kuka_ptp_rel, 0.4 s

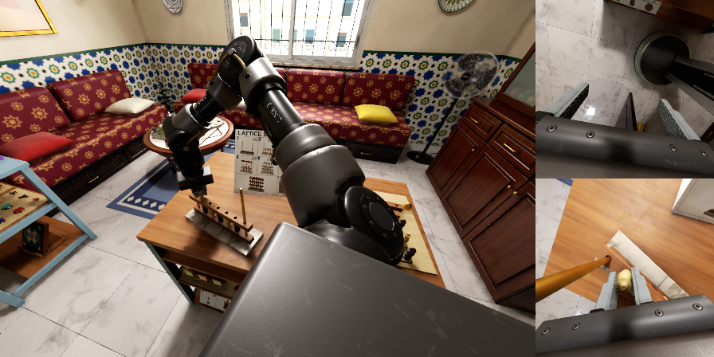R joints -61 143 31 101 -49 1 7, 565 -417 930, 20 -16 -97, -64 -77 0, 22. L joints 140 8 -122 129 -42 25 130, 376 87 1078, 0 0 -100, -97 -22 0, 110. Torso joints 736. Base. Head -62 40. Camera 91 -75 1442, 36 -68 -64, -88 -47 0

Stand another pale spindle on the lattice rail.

R: PTP_REL {A1 -0.08, A2 -0.02, A3 -0.06, A4 -0.11, A5 0.10, A6 -0.01, A7 -0.09}
R: GRIP(36.4)
